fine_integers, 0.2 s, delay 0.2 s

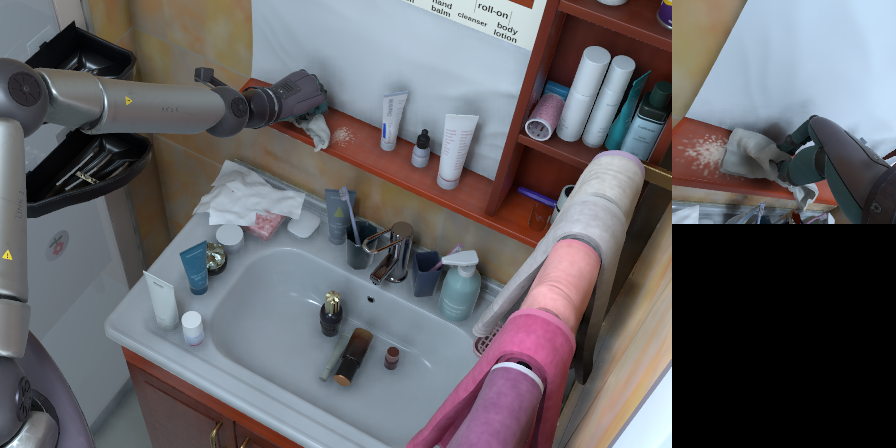R 720 332 441, 42 6 -90, 89 14 43, 0, tips 14 37 124, 24 48 125, 6 51 126, -10 43 56, -22 42 51. Camera 113 -543 1542, 37 47 -80, 82 -57 4
71960,33183,44056,18261,21413,4763,0,1425,3698,12423,2439,4816,12506,610,5127,12606,-996,4252,5603,-2170,4163,5112

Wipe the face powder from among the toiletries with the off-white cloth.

70413,36433,43546,15937,23733,5285,0,2129,8052,9852,1575,2648,11316,368,2806,11078,-1044,4203,5664,-2131,4163,5107
